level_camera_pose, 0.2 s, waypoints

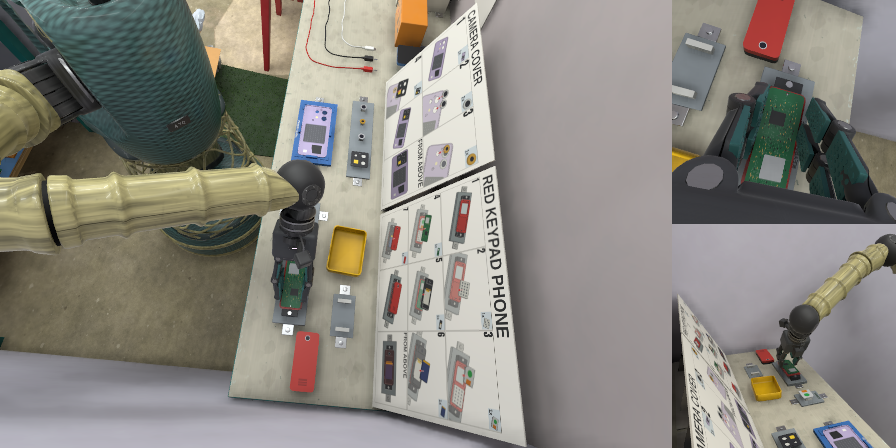R -36 683 132, -6 80 -60, -100 0 9, 40. Camera 738, 7 93 37, 100 -8 0
R491671283494580440400500509040

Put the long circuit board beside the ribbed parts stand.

R491669283494580440401500510035
